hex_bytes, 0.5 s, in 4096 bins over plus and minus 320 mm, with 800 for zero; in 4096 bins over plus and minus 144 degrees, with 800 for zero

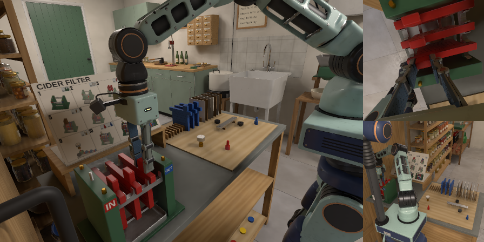R -112 284 430, 0 100 0, -71 0 70, 31. Base. Camera 486, -2 38 93, 100 4 0

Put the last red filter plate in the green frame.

802800822802800800A6A800800800
